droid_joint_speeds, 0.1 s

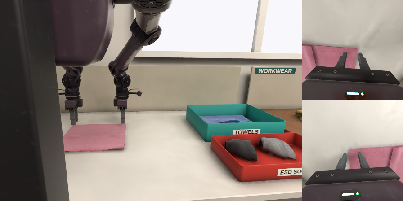R joints 77 6 -125 40 -55 18 44, 600 -145 853, 0 0 -100, -100 0 0, 36. L joints 76 -1 -127 34 -56 20 46, 600 101 852, 0 0 -100, 100 0 0, 36. Torso joints 861. Base. Camera -374 -174 1210, 96 -12 -25, -12 -99 2

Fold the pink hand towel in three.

[-0.12, -0.11, -0.05, -0.22, 0.06, 0.06, -0.04, 0.67, -0.16, -0.16, -0.13, -0.36, 0.05, 0.17, -0.06, 0.67, 0.000, 0.000, 0.000, 0.00]
